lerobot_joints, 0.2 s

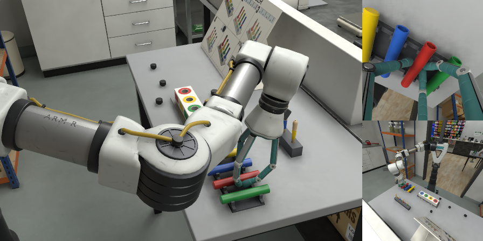R joints 65 52 -66 86 89 -103 144, 540 -361 26, -28 12 -95, -37 -93 0, 13, tips 0 -26 201, 6 3 200, -6 3 200. Torso joints 426. Base. Camera 41 -855 679, 47 68 -56, 80 -60 -6
{"j1.pos": 65.1, "j2.pos": 51.9, "j3.pos": -65.6, "j4.pos": 85.7, "j5.pos": 88.6, "j6.pos": -103.3, "j7.pos": 144.1, "grip.pos": 8, "thumb_x.pos": 0.0, "thumb_y.pos": -25.7, "thumb_z.pos": 200.9, "index_x.pos": 5.8, "index_y.pos": 3.3, "index_z.pos": 199.6, "middle_x.pos": -5.8, "middle_y.pos": 3.3, "middle_z.pos": 199.5, "t1.pos": 426.4, "forward.pos": 0.0, "left.pos": 0.0, "turn_left.pos": 0.0}

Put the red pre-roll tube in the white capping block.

{"j1.pos": 65.2, "j2.pos": 52.0, "j3.pos": -65.6, "j4.pos": 85.8, "j5.pos": 88.7, "j6.pos": -103.4, "j7.pos": 144.2, "grip.pos": 0, "thumb_x.pos": 0.0, "thumb_y.pos": -19.9, "thumb_z.pos": 199.7, "index_x.pos": 3.1, "index_y.pos": -2.6, "index_z.pos": 197.9, "middle_x.pos": -5.4, "middle_y.pos": -1.8, "middle_z.pos": 198.1, "t1.pos": 426.4, "forward.pos": 0.0, "left.pos": -0.1, "turn_left.pos": 0.0}
